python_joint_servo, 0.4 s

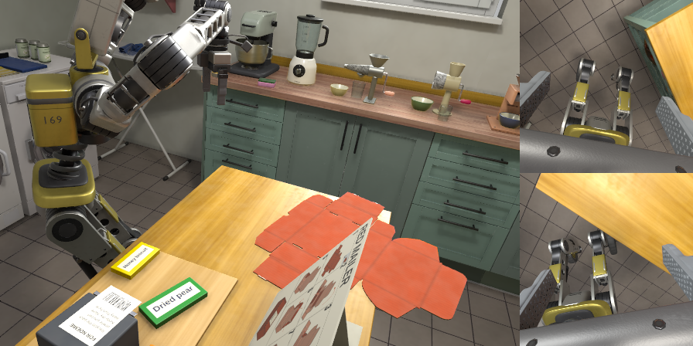R joints 153 48 -117 106 -47 102 -128, 338 -220 321, 0 0 -100, 0 -100 0, 110. L joints 147 14 -117 76 -35 98 -128, 399 60 362, 0 0 -100, 0 -100 0, 110. Torso joints 380. Base. Camera -35 -1222 648, 42 78 -47, 90 -43 10
right.servo_j([2.662, 0.841, -2.044, 1.847, -0.814, 1.774, -2.229])
right.gripper.move(0.110)
left.servo_j([2.572, 0.242, -2.045, 1.327, -0.615, 1.704, -2.234])
left.gripper.move(0.110)
torso.move(0.380)
base.move(0.000, 0.000, 0.000)

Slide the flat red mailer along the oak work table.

right.servo_j([2.665, 0.841, -2.043, 1.847, -0.812, 1.777, -2.229])
left.servo_j([2.573, 0.244, -2.045, 1.330, -0.615, 1.703, -2.234])
base.move(0.005, -0.001, -0.242)
